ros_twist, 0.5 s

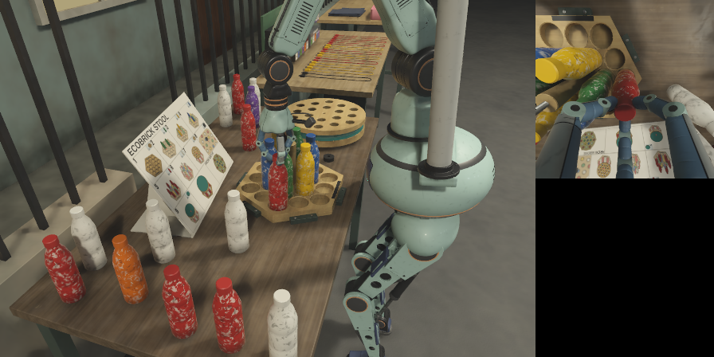R 316 177 191, 0 -1 -100, 49 87 -1, 24, tips 0 -20 145, 18 11 145, -17 10 145. Base. Camera 5 1070 724, 30 -79 -54, -94 -33 -4

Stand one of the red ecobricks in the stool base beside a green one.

twist: {linear: {x: 0.000, y: 0.000, z: -0.013}, angular: {x: 0.00, y: 0.00, z: 0.00}}
gripper: {position: 0.028}
thumb: {thumb_x: 0.000, thumb_y: -0.036, thumb_z: 0.013}
index: {index_x: 0.041, index_y: 0.025, index_z: 0.019}
middle: {middle_x: -0.041, middle_y: 0.023, middle_z: 0.019}
cmd_vel: {linear: {x: 0.000, y: 0.000}, angular: {z: 0.000}}
